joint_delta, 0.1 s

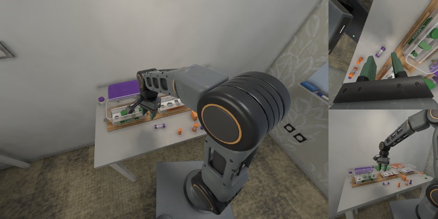R joints -33 8 112 9 63 62, 364 225 164, -13 8 -99, 56 83 0, 40. Torso joints 479. Base. Head -2 52. Camera 15 164 642, 61 -2 -79, -3 -100 0

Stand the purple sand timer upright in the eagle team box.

R501499520489461599500 E499500
